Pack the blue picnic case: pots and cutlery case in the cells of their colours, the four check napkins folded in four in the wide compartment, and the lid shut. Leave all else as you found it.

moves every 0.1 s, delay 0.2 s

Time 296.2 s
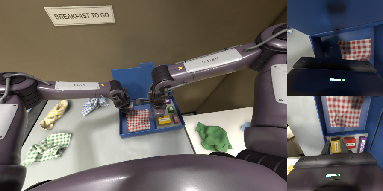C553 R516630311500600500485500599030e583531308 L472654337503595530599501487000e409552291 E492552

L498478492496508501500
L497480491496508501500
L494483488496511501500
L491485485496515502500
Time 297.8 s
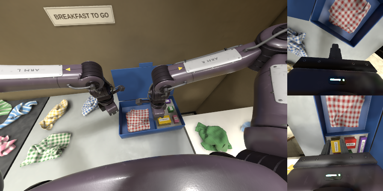C553 R516630311500600500485500599030e583531308 L456627313501600502556501417000e396532278 E492552

hold
hold
hold
hold
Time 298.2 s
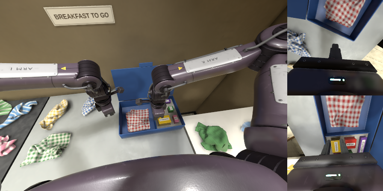C553 R516630311500600500485500599030e583531308 L455626311500600500548500412000e395530277 E492552

hold
hold
L501500499 B500502500
B500509500
B501519500
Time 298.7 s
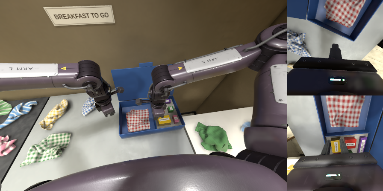C553 R516630311500600500485500599030e583531308 L455626311499600500548500413000e395530277 E492552

B501530500
B501539501
B501546501
B502552501
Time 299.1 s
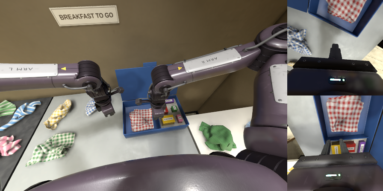C553 R515630311500600500485500599030e583531308 L454626311499600500548500413000e395530277 E492552

B502556500
B501559500
B501560501
B502559501
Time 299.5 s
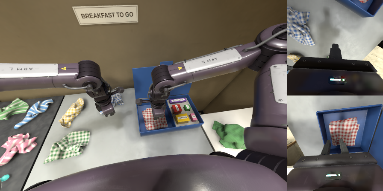C553 R516630311500600500485500599030e586531308 L455626311500600500548500413000e398530277 E492552

B502556501
B501552501
B501546501
B501539500
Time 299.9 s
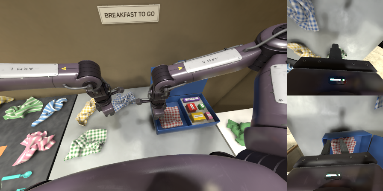C552 R516630311501600500485500599030e587531308 L455626311500600500548500413000e399530277 E492552

B501531500
B501522500
B501512500
hold
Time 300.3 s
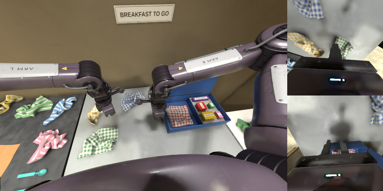C552 R517630311501600500485500599030e586531308 L456626311500600500548500413000e398530277 E492552

hold
hold
hold
hold
